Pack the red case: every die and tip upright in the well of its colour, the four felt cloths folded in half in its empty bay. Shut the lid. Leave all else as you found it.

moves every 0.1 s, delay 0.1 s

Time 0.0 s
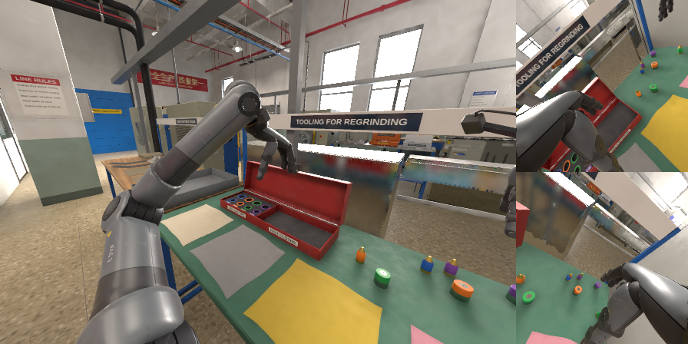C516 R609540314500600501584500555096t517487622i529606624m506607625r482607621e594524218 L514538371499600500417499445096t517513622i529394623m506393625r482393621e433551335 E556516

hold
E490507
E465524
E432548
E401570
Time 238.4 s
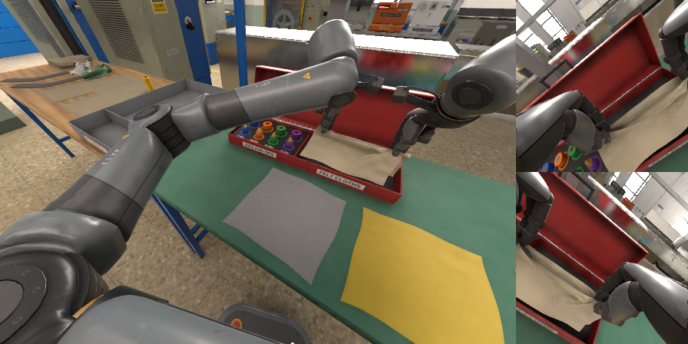C545 R588567334499600501554500584000t518539623i524555625m506555624r486543557e622526237 L550568358500600500447499415000t516463623i524449624m506450624r486457557e451551326 E514546

R491492485 L491492485
R492496487 L492497487
R493498489 L493499489
R495499492 L495500492
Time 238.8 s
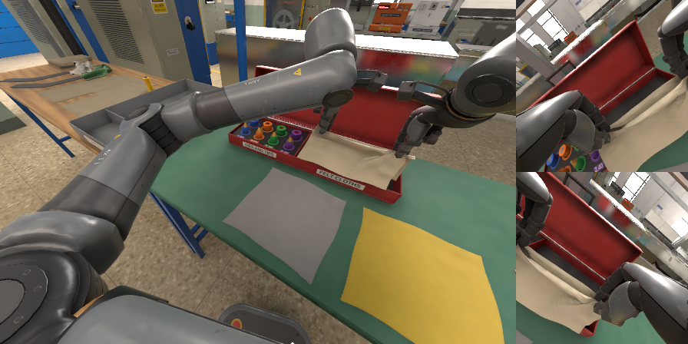C545 R584565328499600501554500584000t518539623i524555625m506555624r486543557e622525234 L546566352500600499447499415000t516463623i524449624m506450624r486457557e447551326 E514546

R497500495 L497500494
R498501497 L498500496
R499500498
hold
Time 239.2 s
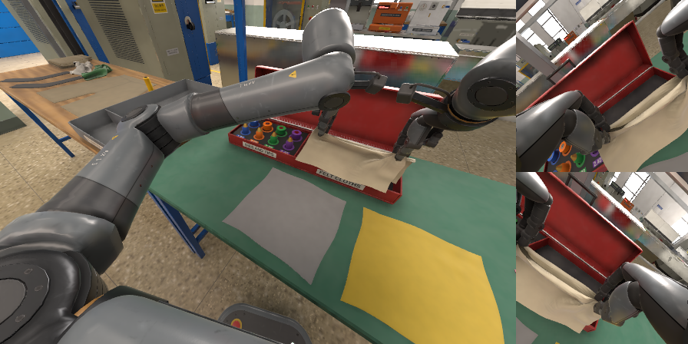C545 R584565326499600500554500584000t518539623i524555625m506555624r486543557e622525233 L545566350500600499447499415000t516463623i524449624m506450624r486457557e446551326 E514546

hold
hold
hold
hold
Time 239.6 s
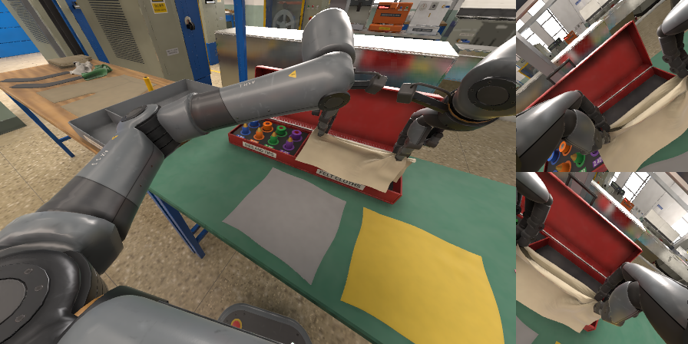C545 R584565326499600500554500584000t518539623i524555625m506555624r486543557e623525233 L545566350500600499447499415000t516463623i524449624m506450624r486457557e447551326 E514546

hold
hold
hold
hold
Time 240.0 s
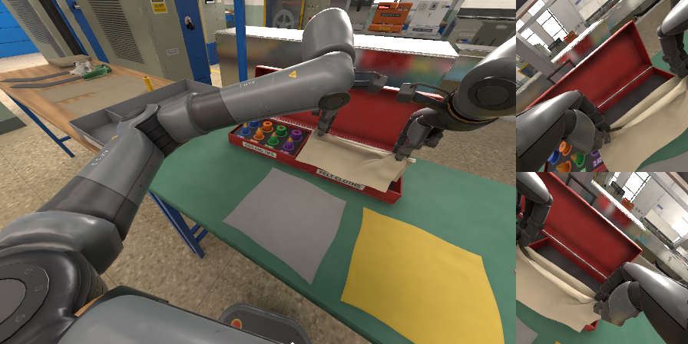C545 R584565326499600500554500584000t518539623i524555625m506555624r486543557e623525233 L545566350500600499447499415000t516463623i524449624m506450624r486457557e447551326 E514546

hold
hold
hold
hold
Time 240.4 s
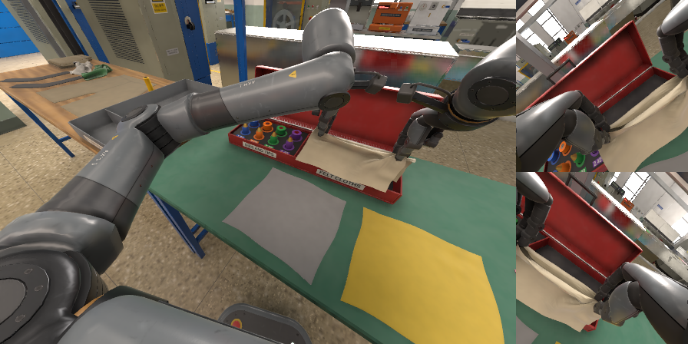C545 R584565326499600500554500584000t518539623i524555625m506555624r486543557e623525233 L545566350500600499447499415000t516463623i524449624m506450624r486457557e447551326 E514546

hold
hold
hold
hold
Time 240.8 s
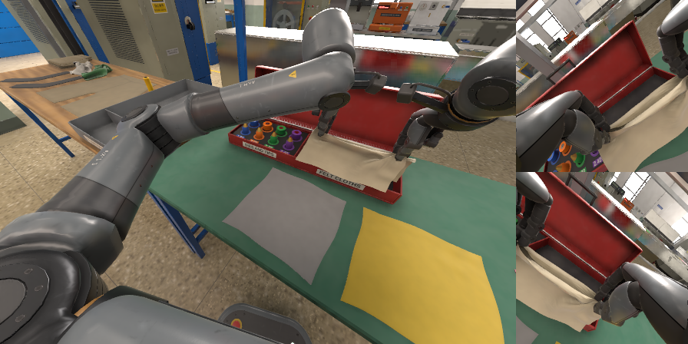C545 R584565326499600500554500584000t518539623i524555625m506555624r486543557e623525233 L545566350500600499447499415000t516463623i524449624m506450624r486457557e447551326 E514546

R500502500 L499502500
R500505500 L499504499
R500508500 L499508499
R500510499 L500511499
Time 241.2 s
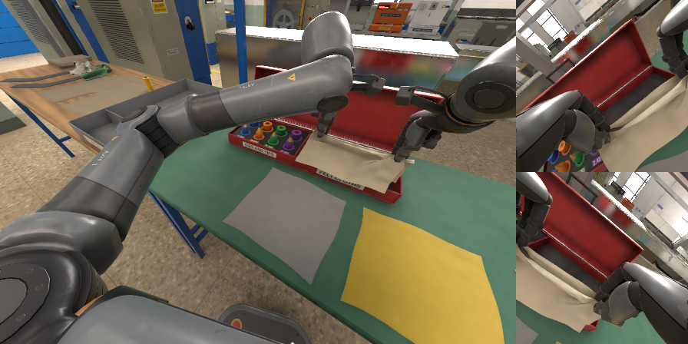C545 R584567327499600500554500584000t518539623i524555625m506555624r486543557e623525233 L545568350499600499447499415000t516463623i524449624m506450624r486457557e446552326 E514546

R499514499 L500514499e497504500
R499517499500499500500 L499516499e496504500
R500518500e500500499 L498518500
R500518500 L499519499
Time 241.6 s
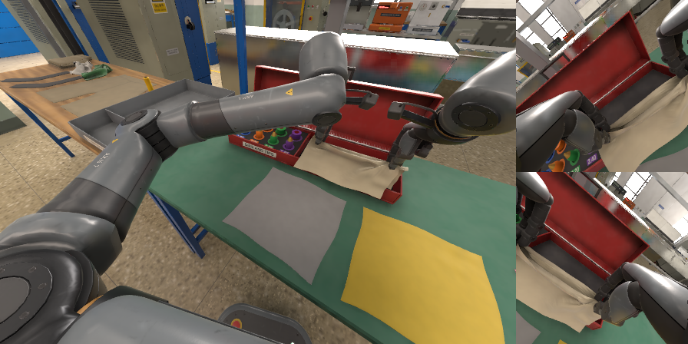C545 R583575326499600500553500585000t518539623i524555625m506555624r486543557e623526233 L545575350500600499447499415000t516463623i524449624m506450624r486457557e444555326 E514546

R499518500 L499518499
R500519499 L499519499500499500500
R500518500 L499518499
R500517499 L499518498
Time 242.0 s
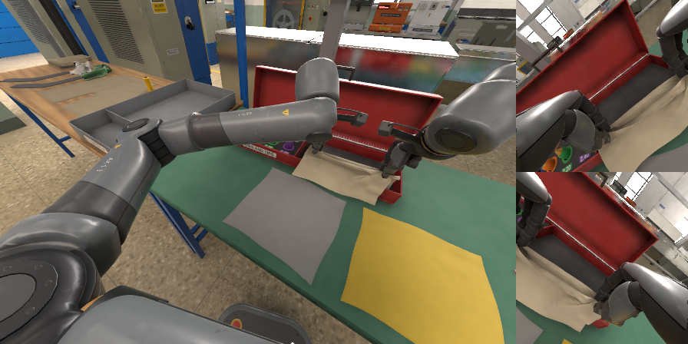C545 R583582326499600500553500585000t518539623i524555625m506555624r486543557e623528233 L544582349500600499448499415000t516463623i524449624m506450624r486457557e443559325 E514546

R500515499500499500500 L499516498
R500513500 L499513499
R500510500 L500510499
R500507500 L500507500
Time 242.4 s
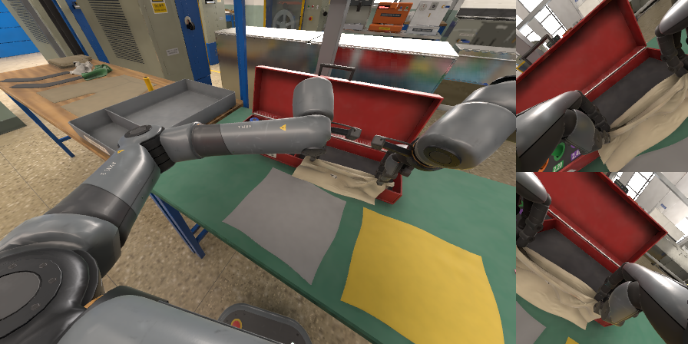C545 R583587326499600500553500585000t518539623i524555625m506555624r486543557e624529234 L544588349500600499448499415000t516463623i524449624m506450624r486457557e442562325 E514546

hold
R500502499 L499502500
hold
R500500500
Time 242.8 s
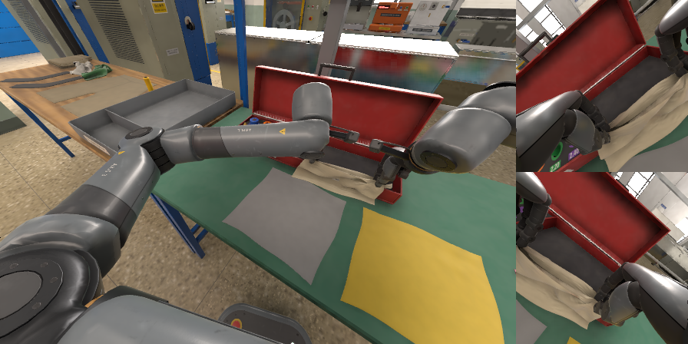C545 R583589326499600500552500585000t518539623i524555625m506555624r486543557e624529234 L544589349500600499448499415000t516463623i524449624m506450624r486457557e441563325 E514546

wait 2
Rm500483490 Lt506461480
Rt503524488i499488494m500491494r500499502 Lt504473488i499511495m500509493r500501502
Rt500501498i500504499m500505499r500498506 Lt502496498i501493500m500492499r500502506
Rt499485501i501515500m500515500r500499506 Lt501514500i502481500m500482500r500501506
Rt499480501i502517500m500517501r500499506 Lt501517501i502481500m500479501r500501506
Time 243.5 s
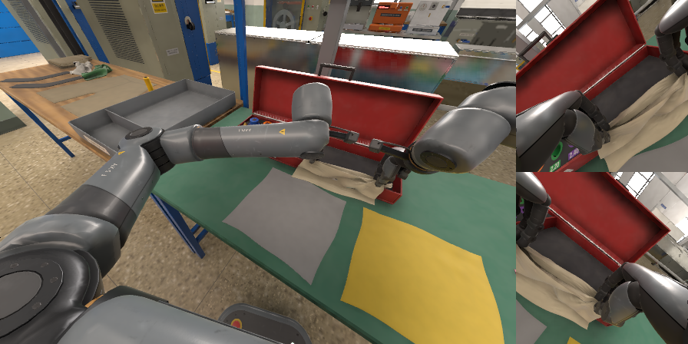C545 R583588326499600500553500585014t517534622i525564624m506564624r487541562e624529234 L544589349500600499448499415013t517467623i525437624m506438624r487459562e441563325 E514546

Rt499481502r500499505 Lt500518501i502484500m500484501r500501505
Rt500492501i500505501m500505501 Lt500508500i501494500m500493500
Ri500501500r500500502 Lt500502500i500499500m500499500r500500502
Rm500499500 Lm500501500
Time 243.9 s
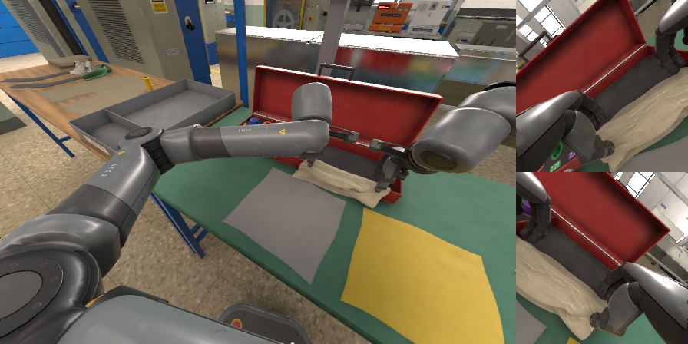C545 R583588326499600500553500585036t517521624i526573625m506573625r487540566e624529234 L544589349500600499448499415036t517479623i526427624m506427624r487460566e441562325 E514546

Lt500499500
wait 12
R500501500t500495500i500505501m500505500 L500501500t500505500i500495500m500495500
R500503500 L500502500
R500505500t500496500i500504500 L500504500
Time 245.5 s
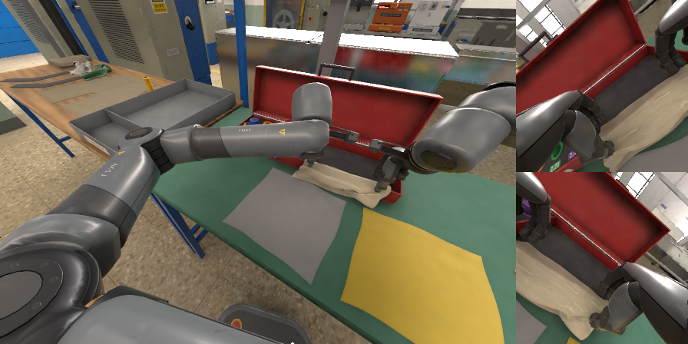C545 R583589326499600500553500585039t517519624i526575625m506574625r487540567e624529234 L544589349500600499448499415038t517481623i526426625m506425625r487460567e441563325 E514546

R500506499 L500506500
R499506499 L500507500
R499506500 L500506500
R500507500 L500506500
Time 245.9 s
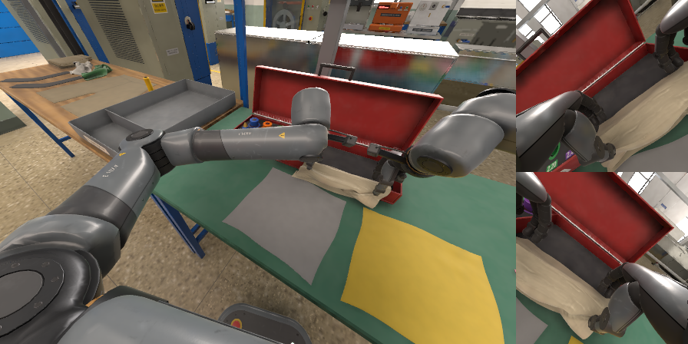C545 R583591326499600500553500585044t517517624i526577625m506577625r487540567e624530234 L544592349500600499448499415044t517483623i526423625m506423625r487460567e441564325 E514546

R500507500 L500507500
R500506500 L501507500
R500506500 L500507500
R500507500 L500507500
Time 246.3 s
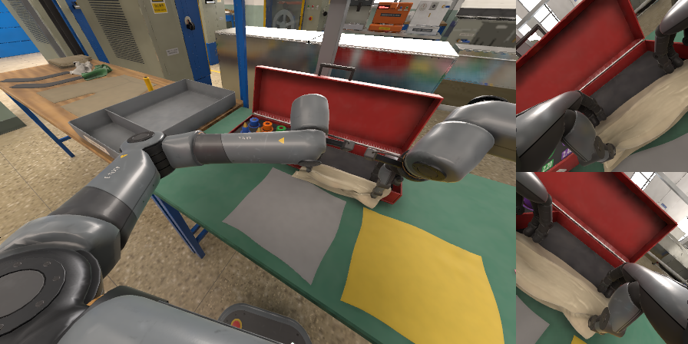C545 R583594326499600500552500585044t517517624i526577625m506577625r487540567e624531235 L544595349500600499448499415044t517483623i526423625m506423625r487460567e441565324 E514546

R499507500 L500506500
R499505500 L500505500
R500503500 L500504500
R500502499
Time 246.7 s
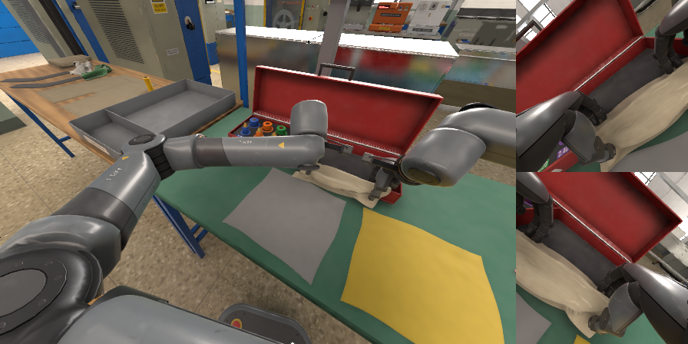C545 R583597326499600500553500585044t517517624i526577625m506577625r487540567e624531235 L544597349500600499448499415044t517483623i526423625m506423625r487460567e441567324 E514546

hold
hold
L499500500
hold
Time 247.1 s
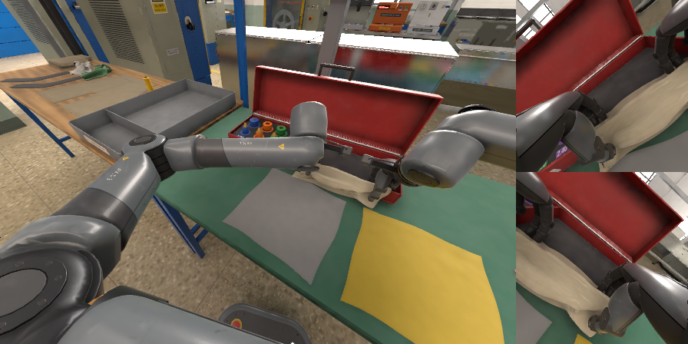C545 R583597326499600500552500585044t517517624i526577625m506577625r487540567e624531235 L544598349500600499448499415044t517483623i526423625m506423625r487460567e441567324 E514546

L500500500
Rt500505500i500498500m500497500 Lt500496500i500503500m500503500
Rt500507500i500495500m500495500 Lt500494500i500505500m500505500
Rm500495500 Lm500505500
R500500500t500505500i500495500m500495500 Lt500496500i500505500m500505500
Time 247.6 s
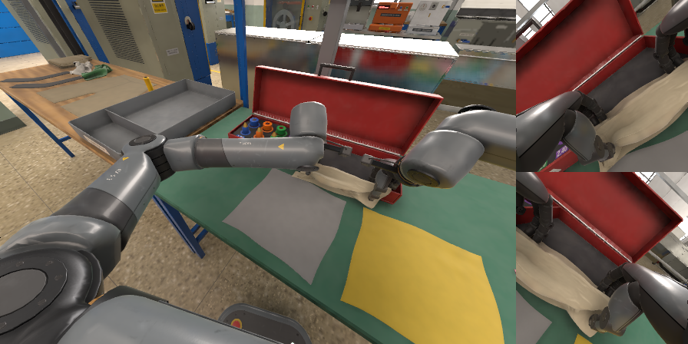C545 R583597326499600500553500585036t517521624i526574625m506574625r487540567e624531235 L544598349500600499448499415037t517479623i526426625m506426625r487460567e441567324 E514546

Rt500505500i500496500m500495500 Lt500497500i500505500m500505500
Ri500496500m500495500 Lt500497500m500505500
Rt500505500i500496500m500495500 Lt500497500i500505500m500505500
Rt500504500i500496500m500495500 Lt500496500i500505500m500505500
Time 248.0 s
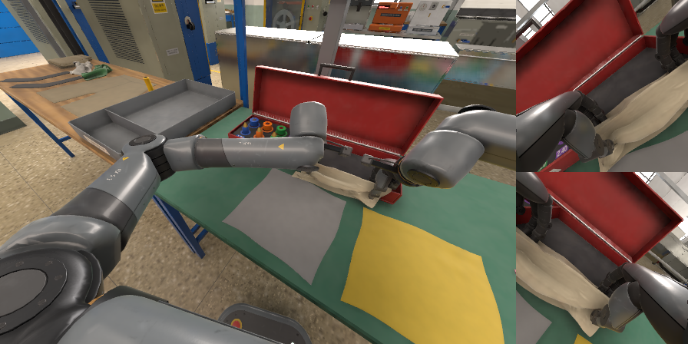C545 R583597326499600500553500585025t517527624i526569624m506568625r487540567e624531235 L544598349500600499448499415027t517476623i525432625m506432625r487460567e441567324 E514546

Rt500505500i500496500m500495500 Lt500496500m500505500
Rt500505500i500496500m500495500 Lt500496500i500505500m500505500
Rt500505500i500496500m500495500 Lt500496500i500505500m500505500
Rt500505500i500495500m500495500 Lt500496500i500505500m500505500
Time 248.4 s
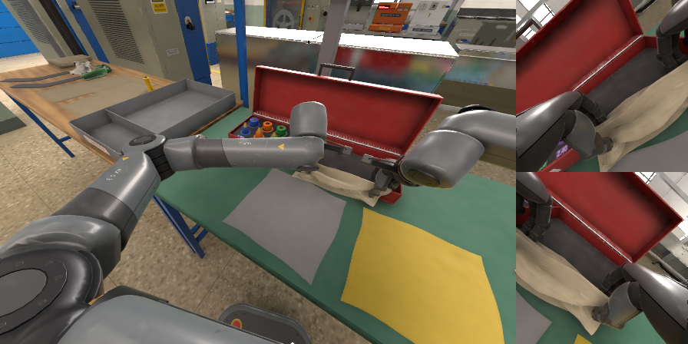C545 R583597326499600500553500585013t517533624i525564625m506562625r487540567e624531235 L544598349500600499448499415016t517471624i525438625m506439625r487460567e441567324 E514546

Rt500505500i500495500m500494500 Lt500496500i500505500m500505500
Rt500506500i500495500m500493499 Lt500496500i500505500m500505500
Rt500506500i500495500m500497499 Lt500496500i500505500m500506500
R499500499t500506500i499494500 Lt500495500i499506500m500506499
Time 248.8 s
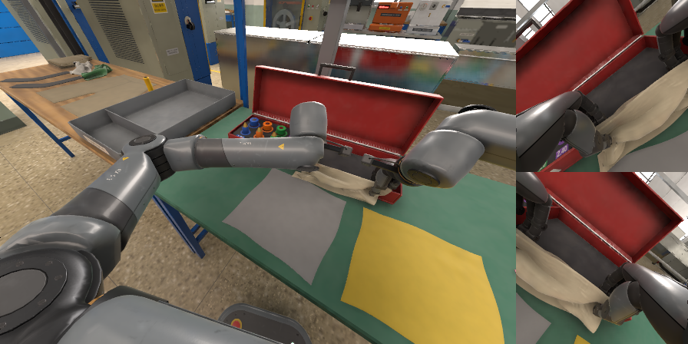C545 R583597326499600500553500585006t517537625i525560625m506560626r487540567e624531235 L544598349500600499448499415007t517466624i524443625m506443626r487460567e441567324 E514546

Rt500508499i499493499 Lt500495500i499507500m500507499
Rt500506499i500496499m500496499 Lt500494500i499508499m500503499
Rt501509497i499494498m500493498r500500499 Lt500497499i499506498m500504498
Rt501510497r500500497 Lt500492498i499509498m500507497r500500499
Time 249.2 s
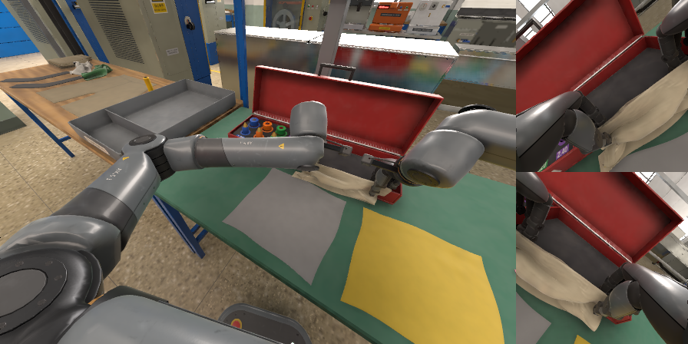C545 R583597326499600500553500585005t516538625i525559626m506560626r487540566e624531235 L544597349500600499448499415006t517466625i524444626m506444626r487460567e441567324 E514546

Lr500500497
Rr500500497
Lt501491498r500500497
Rr500501498
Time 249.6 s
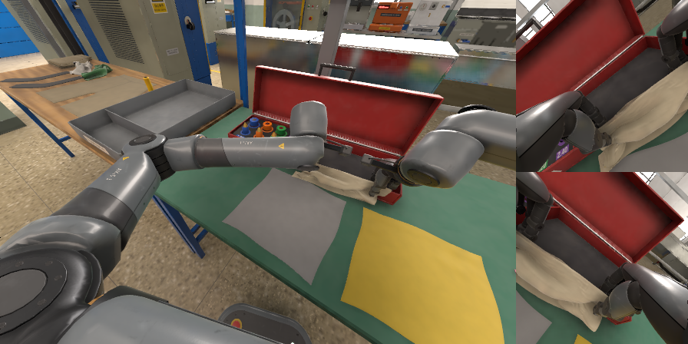C545 R583597326499600500552500585005t516537625i525559626m506559626r487540563e624531235 L544598349500600499448499415005t516466625i524445626m506445626r487460564e441567324 E514546

Lr500499498
hold
hold
hold
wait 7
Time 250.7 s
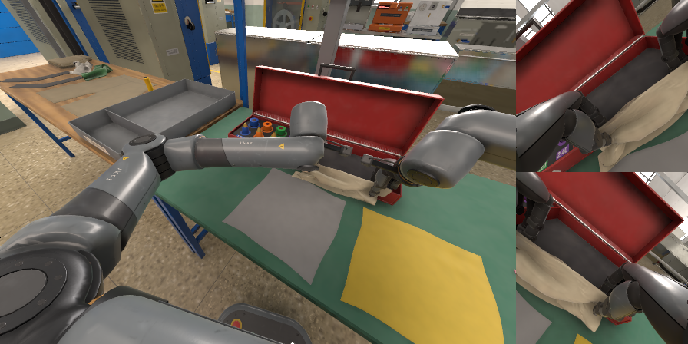C545 R583597326499600500552500585005t516537625i524558626m506559626r487541562e624531235 L544598349500600499448499415005t516466625i524445626m506445626r487459562e441567324 E514546

hold
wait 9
R500499500 L499500499
R500497500 L499498499
R500496500 L499497499
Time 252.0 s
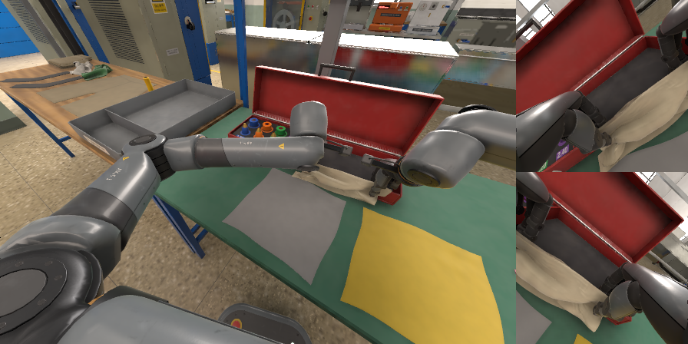C545 R583597326499600500552500585005t516537625i524558626m506558626r487541562e624531235 L544597349500600499448499415005t516467625i524445626m506445626r487459562e441567324 E514546

R500495500 L499495499
R500494500 L499494499
R500494501 L499494500
R500495501 L500494500
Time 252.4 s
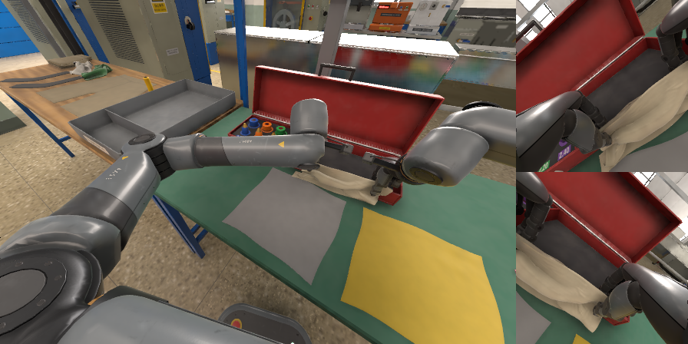C545 R583595326499600500552500585005t516536625i524558626m506558626r487541562e624531235 L544596349500600499448499415005t516467625i524445626m506445626r487459562e441566324 E514546

R500495500 L500494499
R500495500 L500495499
R500495500 L499495499
R500495500 L499494499
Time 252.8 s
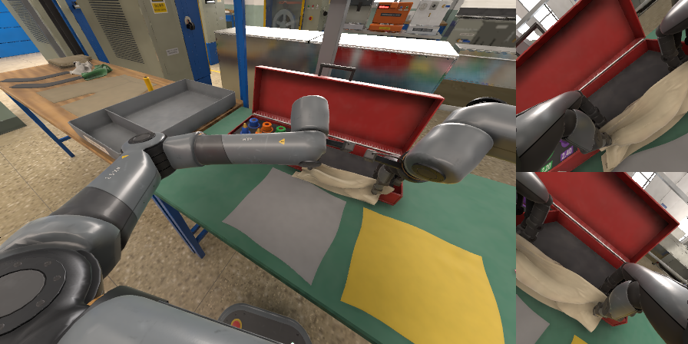C545 R583594326499600500552500585005t516536625i524558626m506558626r487541562e624531234 L544594349500600499448499415005t516467625i524445626m506445626r487459562e441565324 E514546

R500495500 L500495500
R500495500 L500495499
R500495500 L500495499
R500494500 L499495499
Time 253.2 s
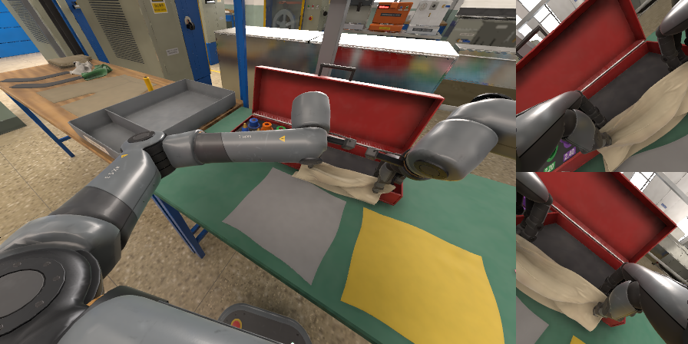C545 R583592326499600500552500585005t516537625i524558625m506558626r487541562e624530234 L544592349500600499448499415002t516465625i524447626m506447626r487459562e441564325 E514546

R499496500 L499497500
R500497500i500496499 L500497500
R500498500 L500498500
L500498500
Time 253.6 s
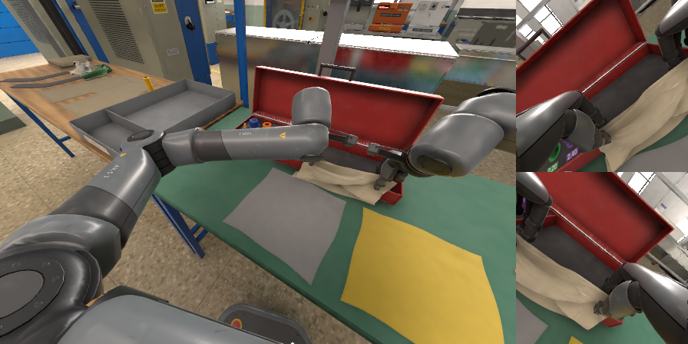C545 R583590326499600500552500585000t516539625i524555625m506557625r487541562e624530234 L544591349500600499448499415000t517464624i524448625m506447625r487459562e442564325 E514546

R500499499
hold
hold
hold
R500499500t502512496i500496498m500494497 L500498500t501490497i499507498m500505498
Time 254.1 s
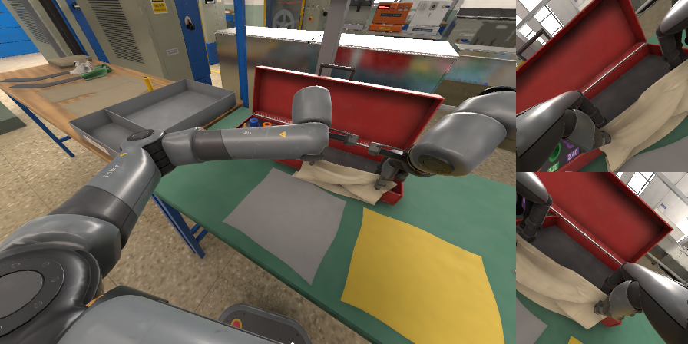C545 R583590326499600500552500585000t516540625i524555625m506557626r487541562e624530234 L544591349500600499448499415000t517464624i524448625m506448625r487459562e442564325 E514546

R500497500t502517494i499493497m500492496r500500498 L500497499t502484495i499510497m500508496r500500498
R500495500t503520493i499492497m500490496r500500497 L500495499t502482493i499511496m500509495r500500497e500494501
R499493499 L499493499t502481494i499511496
R499491499m500490495r500501497 L499491500t502481493r500499497
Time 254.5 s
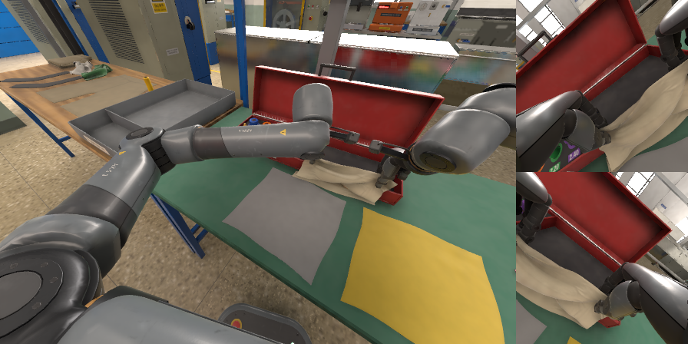C545 R583587326499600500553500585000t516541624i524556625m506556626r487541559e624529233 L544588349500600499448499415000t516464624i524449625m506449625r487459559e441562325 E514546

R499489499 L500489500
R500487500 L500487500
R500485500r500501499 L500485499r500499499
R500483500 L500483499
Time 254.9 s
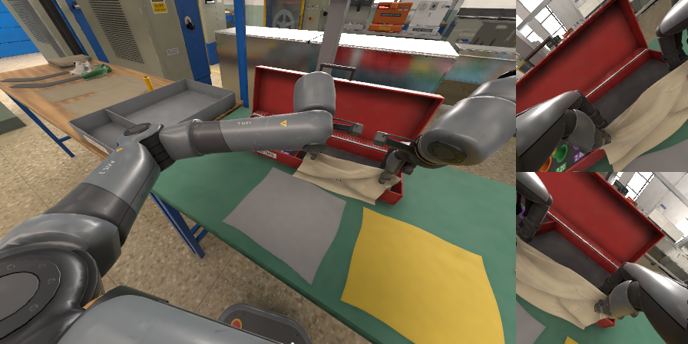C545 R583582326499600500553500585000t516542624i524556625m506556625r486543557e624528233 L544582349500600499448499415000t516464624i524449625m506449625r486457557e442559325 E514546

R500481500 L500481499
R500480499 L500480499
R500480499 L500479500
R500479500e498493499 L500479499
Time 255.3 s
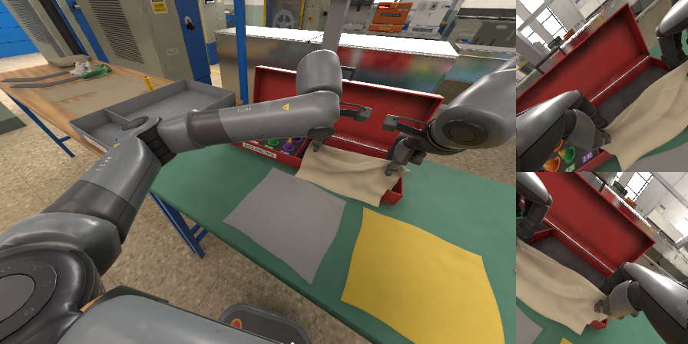C545 R583574326499600500552500585000t516542624i524556625m506556625r486543557e623527232 L544575349500600499448499415000t516464624i524449625m506449625r486457557e444556326 E514546

R500479500 L500479499
R499479499 L499479499
R499480499 L499480500
R500482500 L500482500
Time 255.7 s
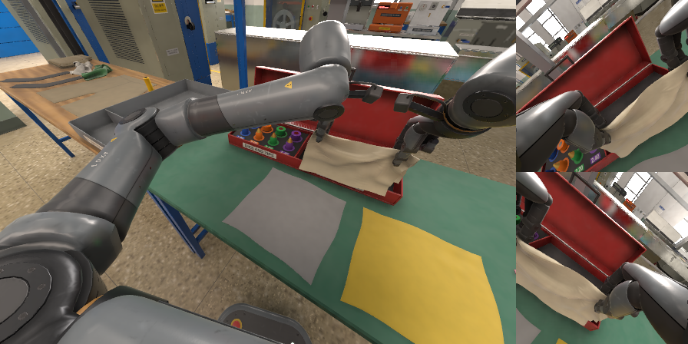C545 R583565325499600500553500585000t516542624i524556625m506556625r486543557e623525232 L544566348500600499448499415000t516464624i524449625m506449625r486457557e445552326 E514546

R500484500500500499500 L500483500
R500486500 L500485499
R500488500 L499487499
R499490499 L499490500
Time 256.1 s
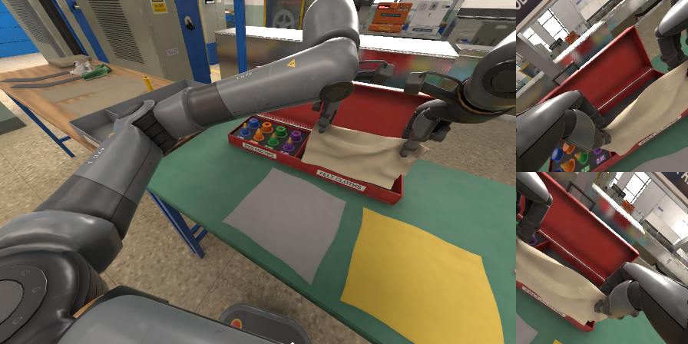C545 R583560325500600500553500585000t516542624i524556625m506556625r486543557e622524232 L544560348500600499448499415000t516464624i524449625m506449625r486457557e447549326 E514546

R499492499 L500492500
R500494500 L500494500
R500495500 L500496500
R500497500 L500497500
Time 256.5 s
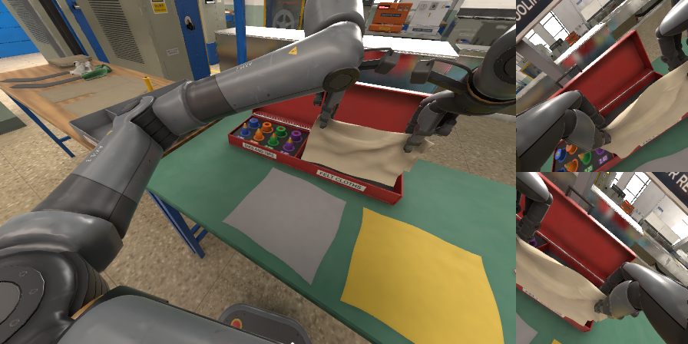C545 R583557325500600500552500585000t516542624i524556625m506556625r486543557e622523233 L544557348499600499448499415000t516464624i524449625m506449625r486457557e447547326 E514546

hold
hold
hold
hold
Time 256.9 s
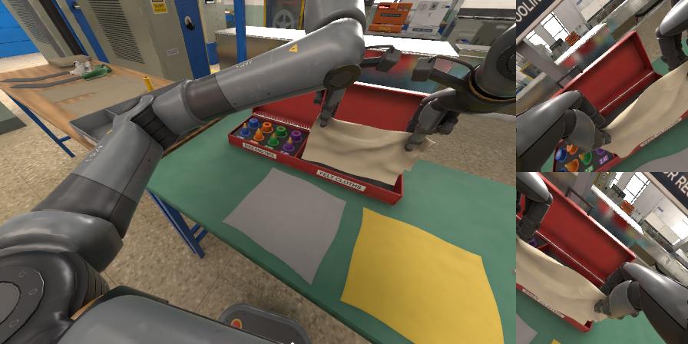C545 R583557325500600500552500585000t516542624i524556625m506556625r486543557e622523233 L544557348499600499448499415000t516464624i524449625m506449625r486457557e447547326 E514546

hold
hold
R500499500
hold
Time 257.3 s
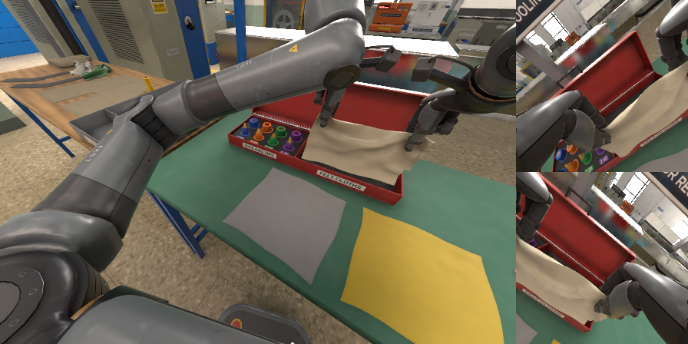C545 R583557325500600500552500585000t516542624i524556625m506556625r486543557e622523233 L544557348500600499448499415000t516464624i524449625m506449625r486457557e447547326 E514546

hold
hold
hold
hold
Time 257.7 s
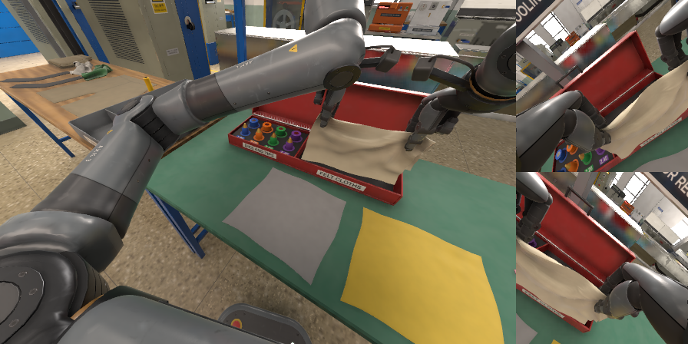C545 R583556325500600500552500585000t516542624i524556625m506556625r486543557e622523233 L544557348500600499448499415000t516464624i524449625m506449625r486457557e447547326 E514546

hold
R499502499 L499502499
R499504498 L499504498
R498506497 L498506497
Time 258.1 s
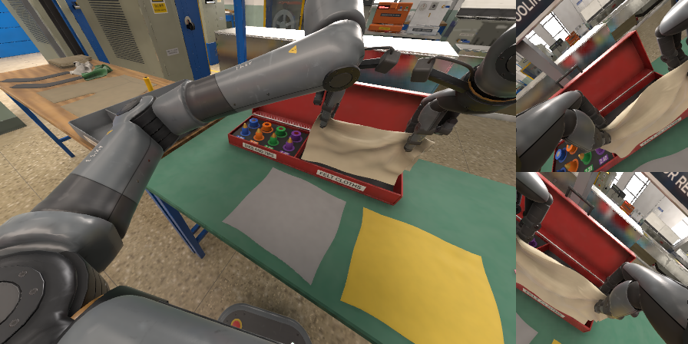C545 R583558325500600500553500585000t516542624i524556625m506556625r486543557e622523232 L544558348500600499448499415000t516464624i524449625m506449625r486457557e447548326 E514546

R497509497 L498509496
R497511496 L497511496
R497512495 L497513496e492505500
R497513495 L497513496
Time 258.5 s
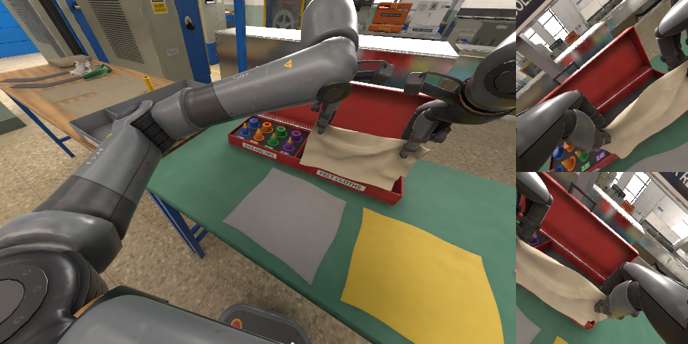C545 R582562323500600500553500585000t516542624i524556625m506556625r486543557e622524231 L543562346500600499448499415000t516464624i524449625m506449625r486457557e445550326 E514546

R498513497 L498513497
R501511502 L501512501
R504510506 L503511506
R506509509 L505509509
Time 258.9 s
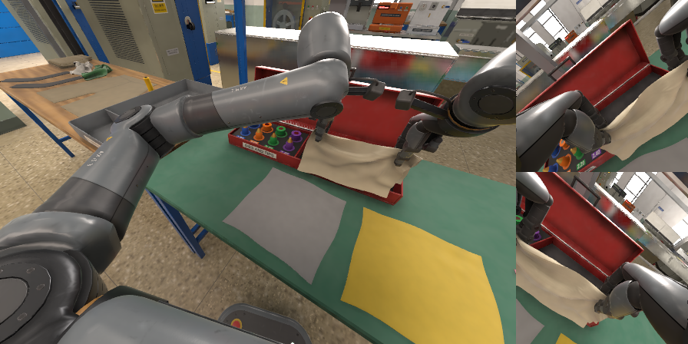C545 R582567324500600500553500585000t516542624i524556625m506556625r486543557e623525231 L543567347500600499448499415000t516464624i524449625m506449625r486457557e444552326 E514546

R506507510 L506507511
R506505511 L507505511
R507505511 L507505510
R506507510 L506507510
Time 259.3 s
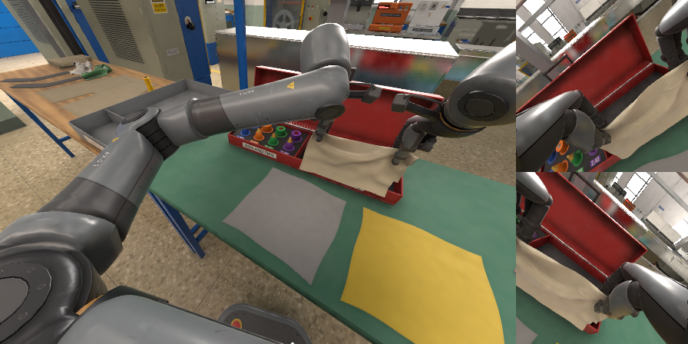C545 R585570329500600500553500585000t516542624i524556625m506556625r486543557e623526234 L546571352499600499448499415000t516464624i524449625m506449625r486457557e446553326 E514546

R506508509 L506508510
R504509507e499499503 L505509508
R503511505 L503511505
R501512503 L501513502
